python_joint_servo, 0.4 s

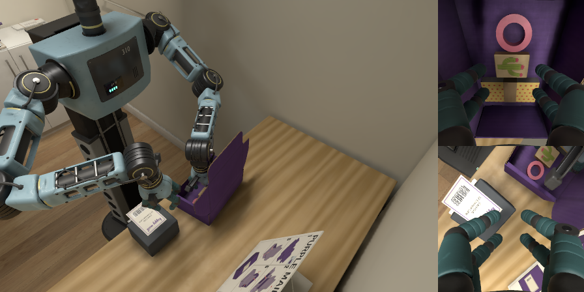R joints 55 60 -60 115 83 -88 18, 423 -204 187, -2 20 -98, 84 53 9, 24, tips 18 -20 131, 19 20 131, -19 20 131, -19 -20 131. L joints 57 2 -79 71 52 -95 65, 446 -21 59, 1 15 -99, -100 3 0, 61, tips 19 38 131, 19 -39 131, -19 -39 131, -19 39 131. Torso joints 768. Base. Camera 794 -514 865, -37 61 -70, 86 52 0
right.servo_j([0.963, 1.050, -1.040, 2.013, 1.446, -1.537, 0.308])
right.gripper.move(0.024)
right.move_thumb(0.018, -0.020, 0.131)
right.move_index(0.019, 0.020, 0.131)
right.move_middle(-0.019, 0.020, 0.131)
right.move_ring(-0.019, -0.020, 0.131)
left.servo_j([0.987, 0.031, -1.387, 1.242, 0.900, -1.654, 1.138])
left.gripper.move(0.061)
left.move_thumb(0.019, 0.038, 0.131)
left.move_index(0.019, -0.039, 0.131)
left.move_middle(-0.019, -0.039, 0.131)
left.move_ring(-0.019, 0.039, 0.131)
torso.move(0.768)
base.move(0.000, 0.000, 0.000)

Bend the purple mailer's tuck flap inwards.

right.servo_j([0.730, 1.287, -0.889, 1.983, 1.856, -1.115, 0.306])
right.move_thumb(0.018, -0.021, 0.131)
right.move_index(0.019, 0.021, 0.131)
left.servo_j([1.041, 0.300, -1.252, 1.641, 1.022, -1.731, 1.045])
left.gripper.move(0.027)
left.move_thumb(0.019, 0.023, 0.131)
left.move_index(0.019, -0.020, 0.131)
left.move_middle(-0.019, -0.020, 0.131)
left.move_ring(-0.019, 0.020, 0.131)
